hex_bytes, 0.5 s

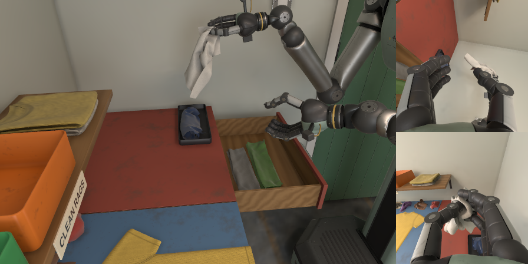R 43 247 999, -98 14 -13, -13 -1 99, 0, tips 0 -3 141, 23 1 143, 0 14 147, -23 2 143. L 195 405 701, -82 26 51, -24 -97 10, 45, tips 0 32 145, 23 -31 147, 0 -30 147, -23 -31 147. Base. Camera 1511, -1 54 84, 100 3 0

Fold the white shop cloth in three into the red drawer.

85C7677DC8417F57F1FFF8008008008008008008008008008008008006D88FA9EA5C1829A3D9F38008008008008008008007F0800800800800800800800
